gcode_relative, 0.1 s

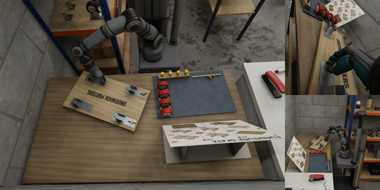R 319 -316 49, 1 2 -100, 78 63 2, 9, tips 13 27 105, 20 46 105, 5 51 105. Base. Camera 842 -33 890, -44 -4 -90, 1 100 -5

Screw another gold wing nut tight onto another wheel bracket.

G91 G1 X-0.1 Y3.4 Z1.7 A-0.2 B0.1 C-1.8 S12.7
M100 (thumb) -0.1 -2.0 0.2
M100 (index) 0.1 1.1 0.0
M100 (middle) 0.0 1.9 0.1
